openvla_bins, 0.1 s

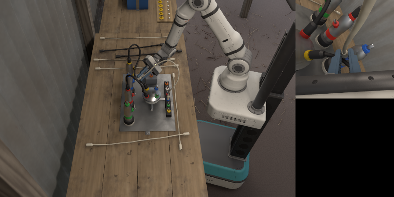R -41 -117 1476, -70 70 -15, -59 -68 -44, 14. Base. Camera 2057, 0 -63 -77

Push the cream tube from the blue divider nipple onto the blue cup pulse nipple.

124 129 130 128 128 128 0 128 128 128
